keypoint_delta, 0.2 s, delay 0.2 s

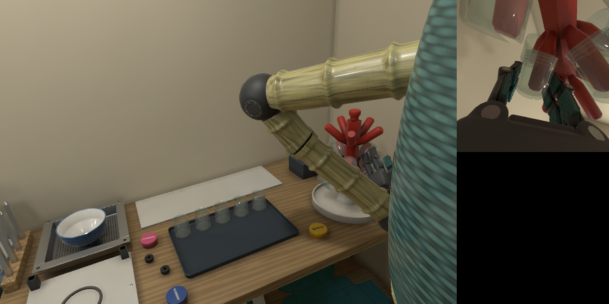R 439 471 865, 18 -28 94, -81 -58 -2, 50. Camera 673, -4 42 91, 100 9 0

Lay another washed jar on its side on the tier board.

R500500500510507501490493500
